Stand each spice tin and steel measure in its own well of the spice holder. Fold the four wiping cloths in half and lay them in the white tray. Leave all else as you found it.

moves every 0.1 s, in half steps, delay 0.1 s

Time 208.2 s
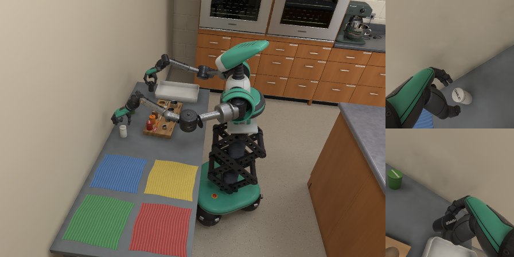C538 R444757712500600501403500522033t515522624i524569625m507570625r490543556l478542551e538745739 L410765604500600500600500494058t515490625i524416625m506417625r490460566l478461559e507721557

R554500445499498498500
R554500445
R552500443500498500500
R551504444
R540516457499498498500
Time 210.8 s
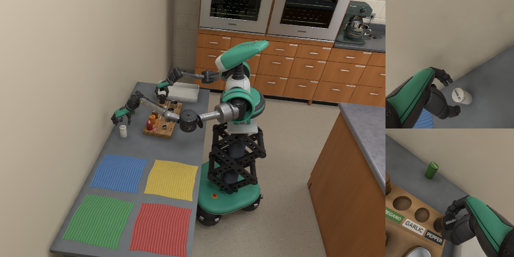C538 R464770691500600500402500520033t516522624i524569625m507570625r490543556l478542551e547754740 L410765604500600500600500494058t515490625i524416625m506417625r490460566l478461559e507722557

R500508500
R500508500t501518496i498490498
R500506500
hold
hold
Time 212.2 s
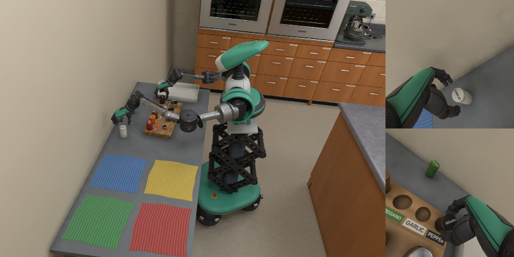C538 R464772691500600500402500520043t516517624i524575626m507575625r490542557l478542551e547755740 L410765604500600500600500494058t515490625i524416625m506417625r490460566l478461559e507722557

Rr500498505l500499503
Rr500499505l501497504
Rr500500504l501498503
Rl501500504
Rr500500502l500500502
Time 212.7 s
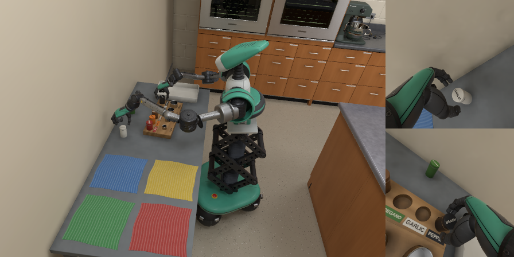C538 R464772691500600500402500520051t515514624i524579626m507579625r490540564l479538557e548755740 L410765604500600500600500494058t515490625i524416625m506417625r490460566l478461559e507722557

Rl500500501
R500490500t500497500i500503500m500504500
R500472500
R496452498
R491438494
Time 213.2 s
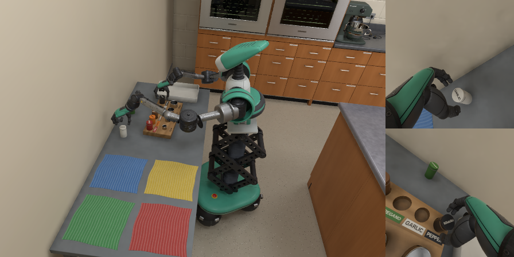C538 R464769691500600500402500520056t515511624i524582626m507583625r490540566l479539559e547755740 L410765604500600500600500494058t515490625i524416625m506417625r490460566l478461559e507722557

R475442486500502500500e458472481
R452464476498506501500
R438484467497508502500
R432496463497508502500
R431498464497508502500
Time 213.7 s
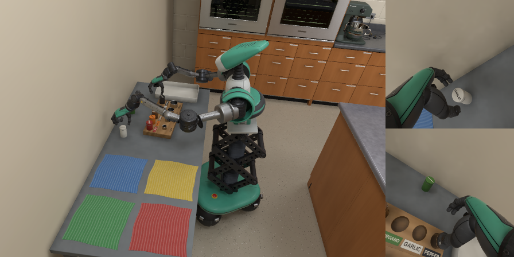C538 R453759685500600498403500524057t515511624i524582626m507583625r490540566l479539559e536749733 L410765604500600500600500494058t515490625i524416625m506417625r490460566l478461559e507722557

R431500464497508502500
R432500463497508502500
R432500463497508502500
R431500464497508502500
R431500464497508502500
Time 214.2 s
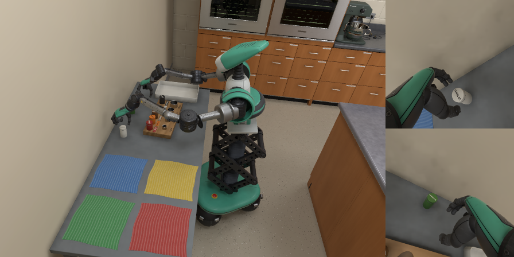C538 R435758676499600495405501531057t515511624i524582626m507583625r490540566l479539559e525744718 L410765604500600500600500494058t515490625i524416625m506417625r490460566l478461559e507722557

R431502464498510504500
R431502464496510505500
R439508468498508504500
R452518476497506502500
R471526484
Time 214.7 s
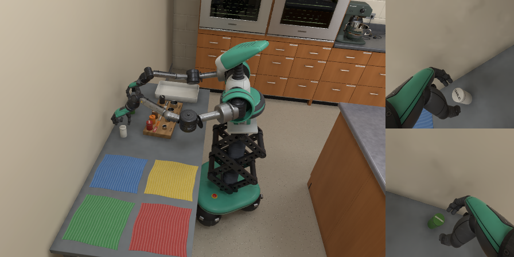C538 R417760667498600493408501538057t515511624i524582626m507583625r490540566l479539559e517733699 L410765604500600500600500494058t515490625i524416625m506417625r490460566l478461559e507722557

R488530497
R498522501 L501498502
R501510502
R500502500
hold
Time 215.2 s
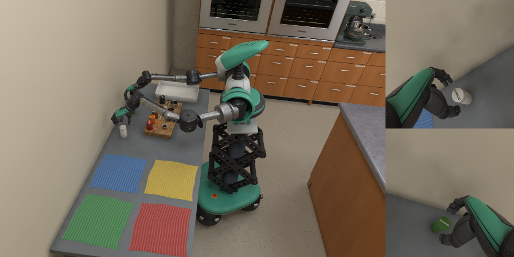C538 R415765665497600492408500539057t515511624i524582626m507583625r490540566l479539559e516732694 L410765604500600500600500494058t515490625i524416625m506417625r490460566l478461559e507722557

hold
R497510502
R494522502500502500500
R494528502e500500497
R496528501e501498502
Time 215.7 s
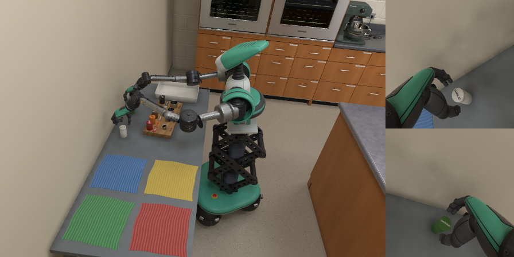C538 R414768666497600492408500540057t515511624i524582626m507583625r490540566l479539559e516732693 L410765604500600500600500494058t515490625i524416625m506417625r490460566l478461559e507722557

R498528501e501502504
R500526500e504506502
R501518502
hold
hold
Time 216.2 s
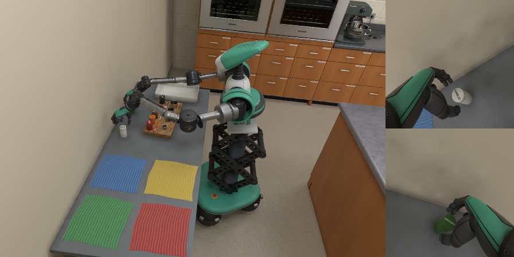C538 R413774666497600492408500540057t515511624i524582626m507583625r490540566l479539559e516733694 L410765604500600500600500494058t515490625i524416625m506417625r490460566l478461559e507722557

hold
Rt500506500i500495500m500495500
hold
Ri500495500m500495500
Rt500504500i500494500m500495500
Rt500504500i500494500m500495500
Rt500504500i500494500m500495500
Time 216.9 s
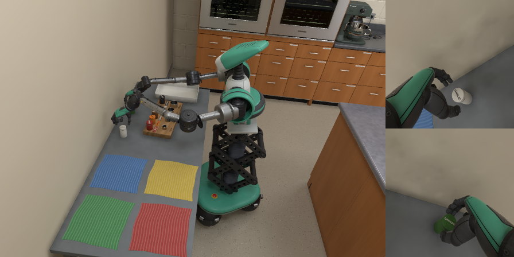C538 R413774666497600492408500540044t515517624i524576626m507577625r490540566l479539559e516733694 L410765604500600500600500494058t515490625i524416625m506417625r490460566l478461559e507722557

Rt500504500i500494500m500495500
Rt500504500i500493500m500495500
Rt500499500i500499500m500495500
Rt500507499i499496499m500498499r500501499
Rt501515497i499494498m499496498r500500497l500501498
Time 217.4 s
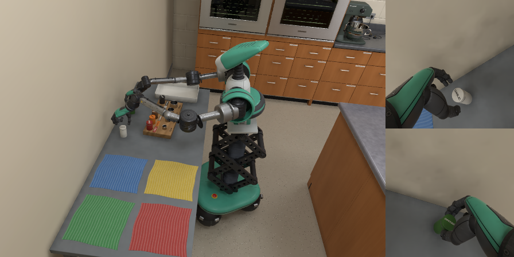C538 R413774666497600492408500540035t515519625i524569626m507570626r490540566l479539559e516733694 L410765604500600500600500494058t515490625i524416625m506417625r490460566l478461559e507722557

Rt502521495i499491497m499494497l501500497
Rt502519496r500500497l501501497
Ri499490498m500491498r500500497l501501498
Rr500500497l501500498
Rt501518496r500500497l500500498
hold
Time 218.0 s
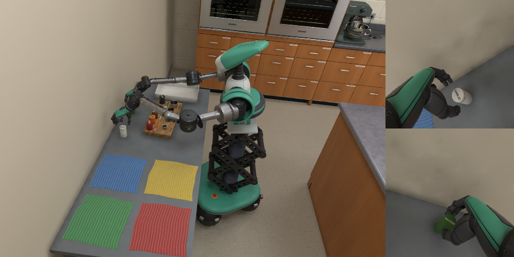C538 R413774666497600492408500540033t515521624i524568626m506570625r490540561l479540555e516733694 L410765604500600500600500494058t515490625i524416625m506417625r490460566l478461559e507722557

Rm500492497r500501497l500500498
hold
R502490499i498490497l500501498
R504474499r499501498
R509452498
